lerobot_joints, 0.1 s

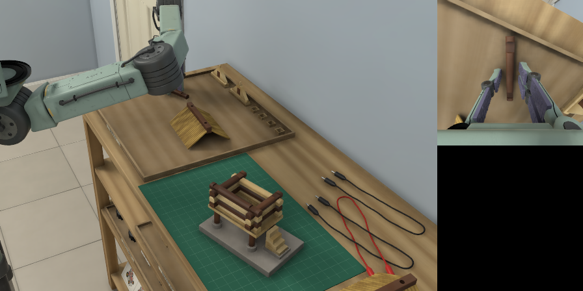R joints 28 106 -88 96 -73 90 -44, 712 189 25, 0 0 -100, 93 37 0, 32. Torso joints 590. Base. Camera 159 -1139 779, 39 73 -56, 88 -47 1
{"j1.pos": 28.4, "j2.pos": 106.4, "j3.pos": -88.0, "j4.pos": 96.2, "j5.pos": -73.5, "j6.pos": 90.1, "j7.pos": -43.6, "grip.pos": 27, "t1.pos": 590.1, "forward.pos": 0.0, "left.pos": 0.0, "turn_left.pos": 0.0}

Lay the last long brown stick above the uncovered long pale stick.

{"j1.pos": 28.4, "j2.pos": 106.4, "j3.pos": -88.0, "j4.pos": 96.2, "j5.pos": -73.5, "j6.pos": 90.1, "j7.pos": -43.6, "grip.pos": 0, "t1.pos": 590.1, "forward.pos": -0.1, "left.pos": 0.0, "turn_left.pos": 0.0}
